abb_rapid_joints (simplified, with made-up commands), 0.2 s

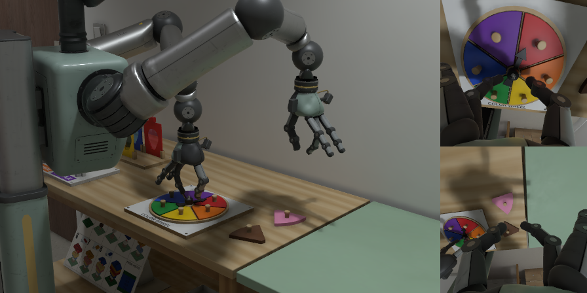R joints 133 32 -131 95 -72 34 -137, 563 -250 218, 0 1 -100, 21 -98 -1, 24, tips 0 -21 144, 23 103 129, 0 20 147, -23 103 129. L joints 110 4 -109 122 -65 8 -44, 346 -25 63, 0 1 -100, 33 -94 -1, 39, tips 0 31 145, 23 -101 130, 0 -26 147, -23 -100 131. Torso joints 625. Base. Camera -364 -1404 664, 48 82 -29, 86 -51 0
T_ROB_R: MoveAbsJ [132.8,32.4,-130.9,95.0,-71.8,33.6,-137.1], v10, fine, tool0;
T_ROB_R: g_MoveTo 23.5;
T_ROB_R: Set_thumb [0.0,-21.5,144.4];
T_ROB_R: Set_index [23.0,102.5,129.1];
T_ROB_R: Set_middle [0.0,19.8,146.5];
T_ROB_R: Set_ring [-23.0,102.6,129.1];
T_ROB_L: MoveAbsJ [109.8,3.6,-109.0,121.6,-65.4,7.7,-44.3], v10, fine, tool0;
T_ROB_L: g_MoveTo 39.1;
T_ROB_L: Set_thumb [0.0,30.9,144.7];
T_ROB_L: Set_index [23.0,-101.4,130.3];
T_ROB_L: Set_middle [0.0,-25.9,146.7];
T_ROB_L: Set_ring [-23.0,-99.7,131.5];
Set_torso [624.7];
Set_base [0.0,0.0,0.0];

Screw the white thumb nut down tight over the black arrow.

T_ROB_R: MoveAbsJ [132.7,32.2,-130.9,94.9,-71.8,33.6,-137.0], v10, fine, tool0;
T_ROB_R: g_MoveTo 24.1;
T_ROB_R: Set_thumb [0.0,-21.9,145.0];
T_ROB_R: Set_index [23.0,103.2,129.3];
T_ROB_R: Set_middle [0.0,19.7,147.0];
T_ROB_R: Set_ring [-23.0,103.2,129.3];
T_ROB_L: MoveAbsJ [113.2,10.3,-107.8,124.7,-66.6,11.2,-44.5], v300, fine, tool0;
T_ROB_L: g_MoveTo 38.2;
T_ROB_L: Set_thumb [0.0,28.9,144.7];
T_ROB_L: Set_index [23.0,-102.4,129.3];
T_ROB_L: Set_middle [0.0,-26.2,146.7];
T_ROB_L: Set_ring [-23.0,-102.7,129.5];
Set_base [0.1,0.0,0.0];
